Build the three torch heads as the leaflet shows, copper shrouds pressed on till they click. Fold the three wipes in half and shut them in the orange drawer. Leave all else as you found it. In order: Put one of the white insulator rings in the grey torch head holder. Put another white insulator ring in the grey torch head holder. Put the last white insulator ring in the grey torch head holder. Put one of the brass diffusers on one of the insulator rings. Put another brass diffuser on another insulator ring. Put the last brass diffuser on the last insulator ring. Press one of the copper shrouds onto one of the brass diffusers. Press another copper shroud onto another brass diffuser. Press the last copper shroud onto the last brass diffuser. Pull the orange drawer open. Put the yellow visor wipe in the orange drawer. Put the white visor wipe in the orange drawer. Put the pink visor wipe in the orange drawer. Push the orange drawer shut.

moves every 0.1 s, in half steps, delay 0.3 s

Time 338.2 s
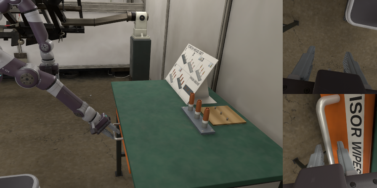C525 R472676499570570514568428515030e383589475 L374636554500600500402500480060e346514552

R423454474497500517500
R418462467496500522507
R416466464497500527500
R416466464495500528506
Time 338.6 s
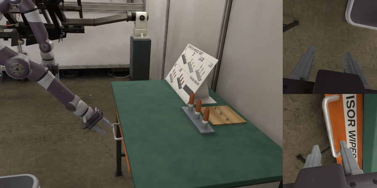C525 R463668497569571514570430515041e376578473 L374636554500600500402500480060e346514552

R414466465495502528500
R413466463495500528507
R412466462495500528500
R412464462493500529506
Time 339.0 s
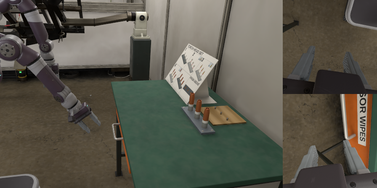C525 R444659489554583511582445517054e372559471 L374636554500600500402500480060e346514552

R411464464493500529500
R414468465495500528503
R429476469496500522500
R448482478497500517500
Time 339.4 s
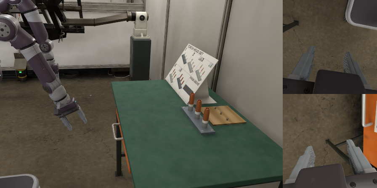C525 R427652481537592508591462518067e372540469 L374635554500600500402500480060e346514552

R470492489
R485500496
hold
hold
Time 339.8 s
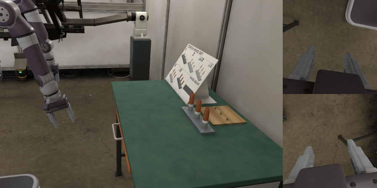C525 R415646476525597505595475519070e375527467 L374635554500600500402500480060e346514552

hold
hold
hold
hold
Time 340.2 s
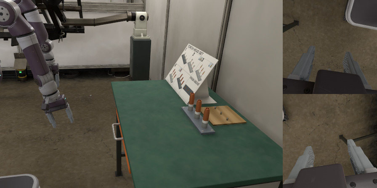C525 R414647476524597505595475519070e376526467 L374635554500600500402500480060e346514552

hold
hold
hold
hold
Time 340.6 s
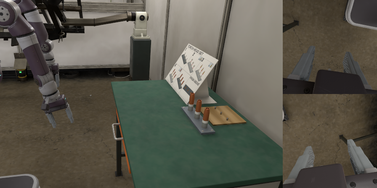C525 R414647476524597505595476519070e376526467 L374636554500600500402500480060e346514552

hold
hold
hold
hold
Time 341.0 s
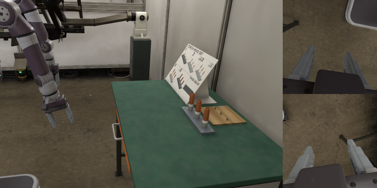C525 R414647476524597505595476519070e376526467 L374636554500600500402500480060e346514552

done
